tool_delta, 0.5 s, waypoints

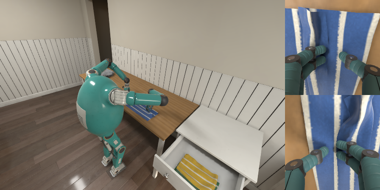R 120 847 1063, -1 100 -2, -70 -2 -71, 14, tips 0 -16 145, 12 15 146, -12 14 147. L -162 847 1317, 0 100 -1, 70 1 71, 24, tips 0 21 145, 12 -20 146, -12 -20 147. Base. Camera 1666, 2 52 85, 100 -5 0

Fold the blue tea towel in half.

R501500503501501500505t500497500i500504501m500505500 L500500501500500500503t500502500i500497501m500498500 B500500500
